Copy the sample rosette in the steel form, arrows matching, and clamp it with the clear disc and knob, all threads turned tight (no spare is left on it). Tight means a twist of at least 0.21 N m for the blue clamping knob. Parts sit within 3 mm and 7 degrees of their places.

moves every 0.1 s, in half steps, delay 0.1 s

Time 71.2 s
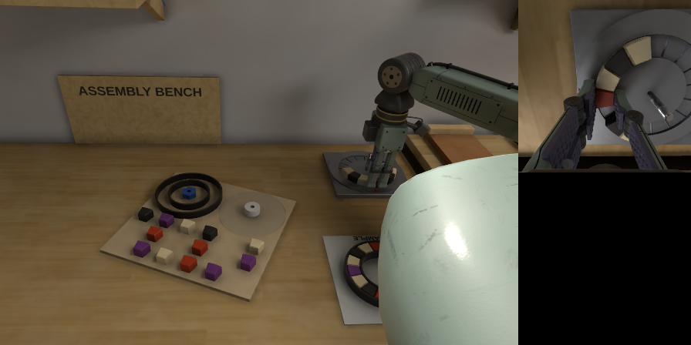C535 R571627430500600500497500600021e624571357

R500502500500500500508
hold
hold
R500492500
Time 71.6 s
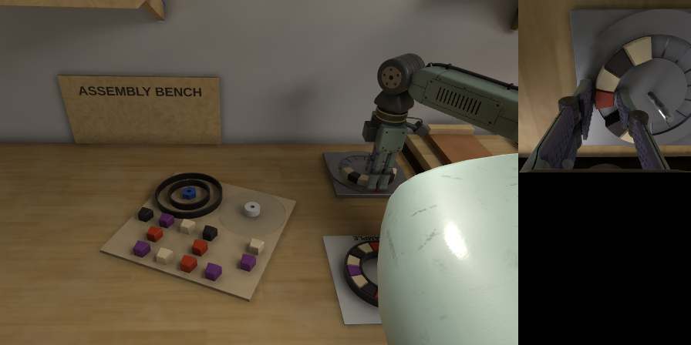C535 R571627430500600500497500600029e624571357

R500480500e495484498
R493468495500488500500
R481462485500470500500
R460468469500448500500
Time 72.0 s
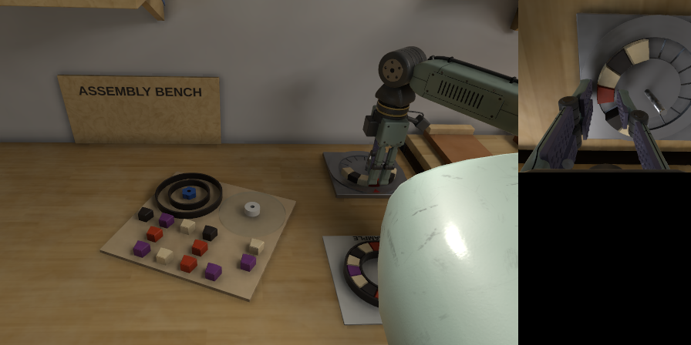C535 R570622429499600500491500600029e624569356

R441480454500430500500e494496505
R426492443500416500500e493500508
R418496436500406500500e489506514
R417500434500404500500e487512518
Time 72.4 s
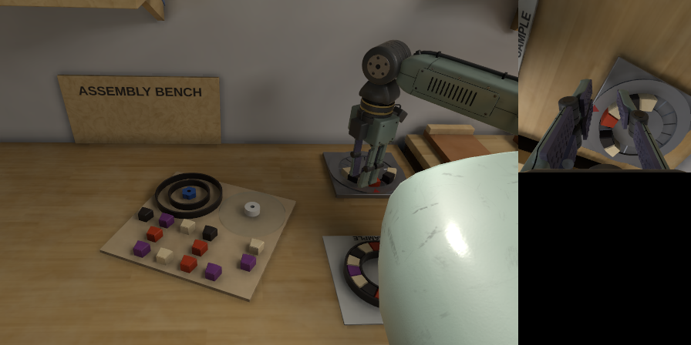C535 R558618420500600500444499583029e623568357

R415500434500402500500e480514523
R415500434498404501500e474516529
R415500434498404501500e468518534
R415500434498404501500e463518537
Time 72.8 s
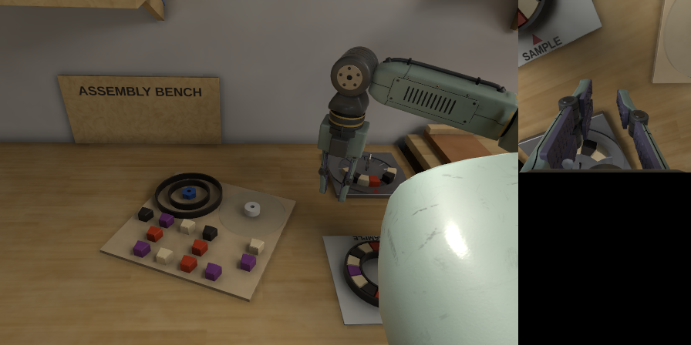C535 R540618406500600500404500528029e619571361

R418500436500406500500e458516537
R418500436500406500500e450516539
R416500433498404501500e442516541
R415500435498404501500e438516541
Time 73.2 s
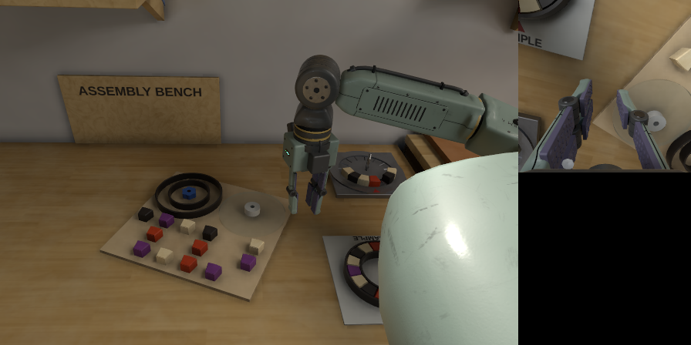C535 R523618393500600501408500461029e611574369

R422502439498410501500e434516538
R429504444500418500500e437516534
R443506455500434500500e448514526
R459510467499452503500e460514518
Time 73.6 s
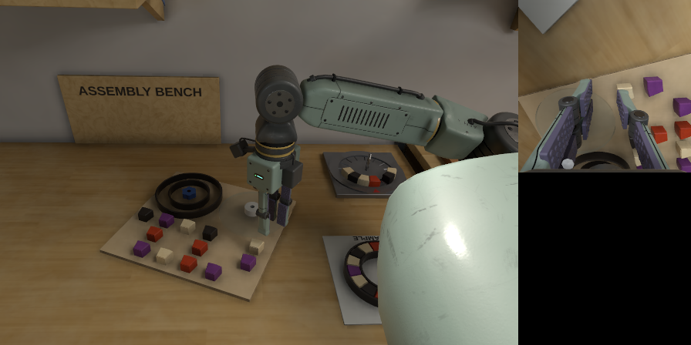C535 R508619381500600500447501415029e597577377

R474514480498470501500e477514512
R487512491500484500500e488508506
R496506497
R500502500
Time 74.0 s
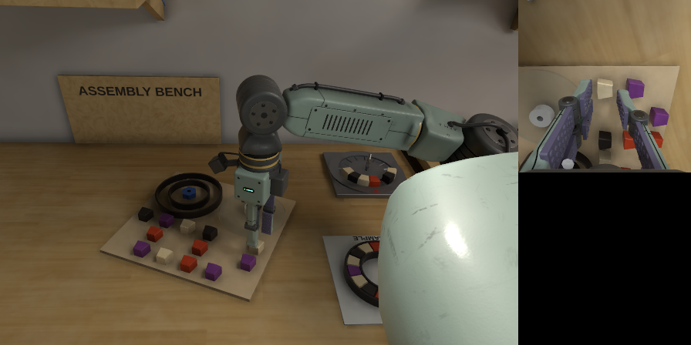C535 R503621377500600500465500406029e591579380

hold
hold
R500506500
R500512500
R500522500
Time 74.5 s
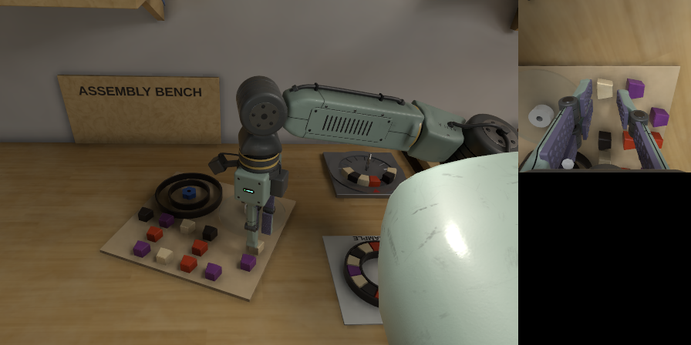C535 R503622377500600500465500406029e591579380

R500528500
R500526500
R500516500
R500508500
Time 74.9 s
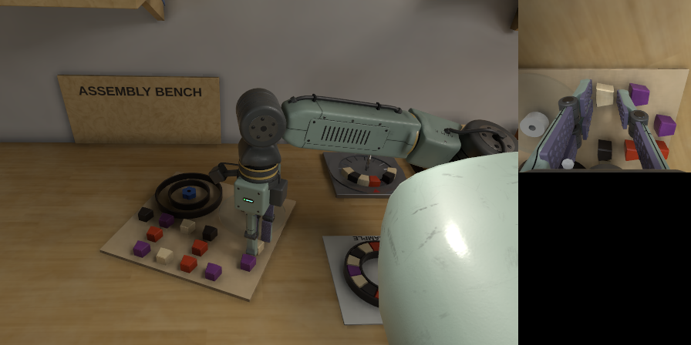C535 R503626377500600500465500406029e592582380

hold
hold
hold
R500500500498500501489
hold
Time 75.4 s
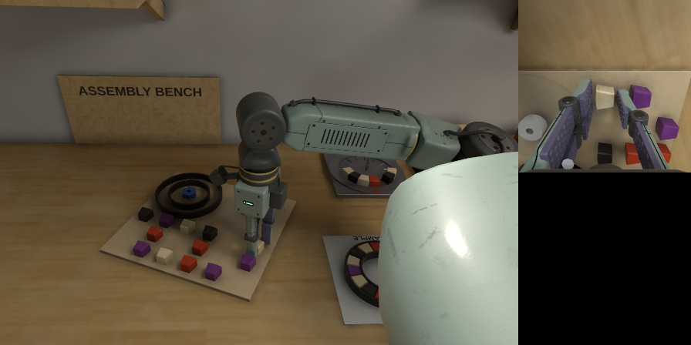C535 R503628377500600500465500406029e592583380

hold
hold
hold
hold
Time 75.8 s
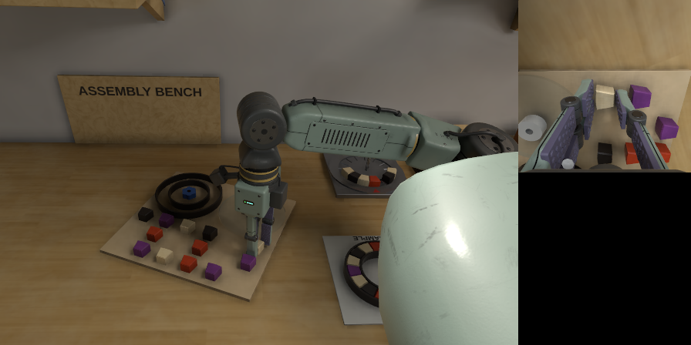C535 R503628377500600499465499406022e592583380

hold
R500500500500500500495
R500494500
R500480500e501486497
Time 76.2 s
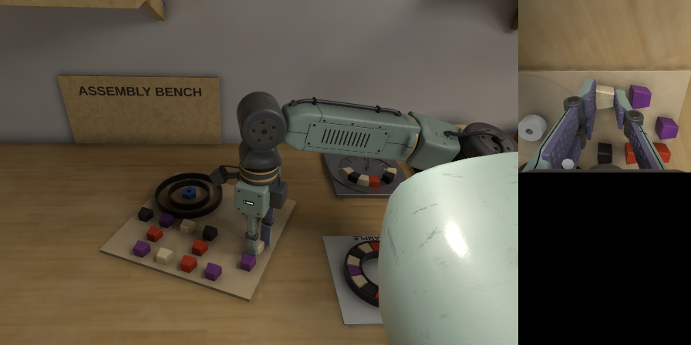C535 R503627377500600499465499406021e592583380

R510466506500510500500e507476492
R524458517500526500500e522474486
R545462535500546500500e543474478
R567476551500564500500e561478469
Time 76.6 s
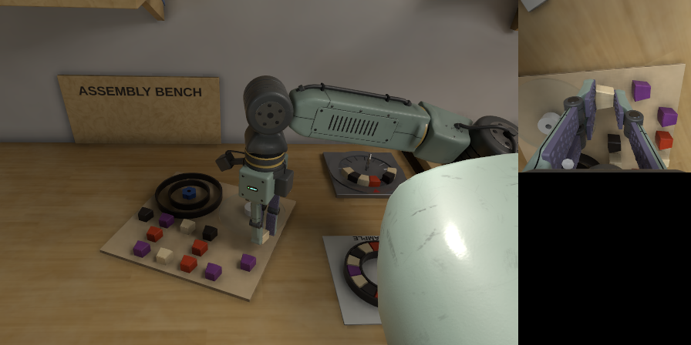C535 R506621379499600499454499411021e594579379

R583490561500576500500e571490464
R588498563499578498500e572494461
R587500566499580498500e563492461
R586500564501578497500e556488460
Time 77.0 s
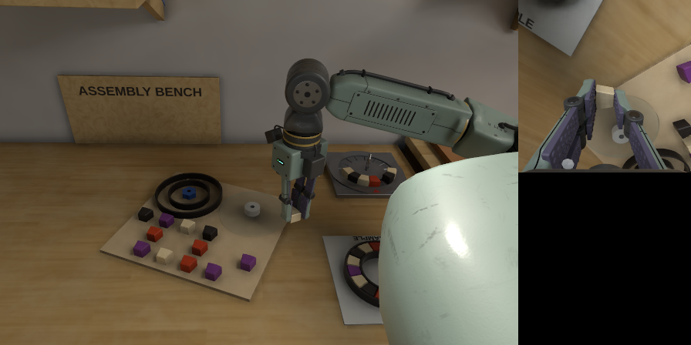C535 R523619391499600499416499446021e607577372

R585498565501578497500e550486461
R586498564502578499500e545486461
R585498565500578500500e540488464
R584500563500576500500e532492470
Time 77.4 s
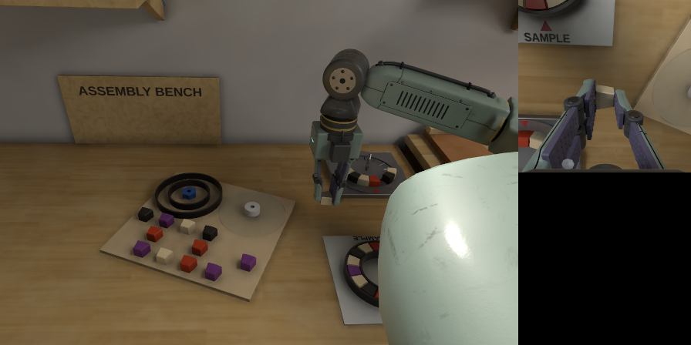C535 R540618404499600500400499499021e618574364

R586500564501578497500e525490474
R585500562501578497500e520488477
R584498563501576497500e515490481
R586498564502578499500e512492485
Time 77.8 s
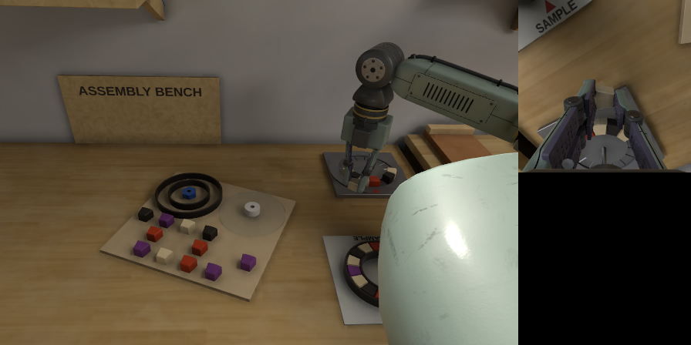C535 R558618417499600499415500553021e624573358

R579502558502572499500e508494489
R569506552500564500500e503498496
R551508539500548500500e500498500
R531512525502530499500
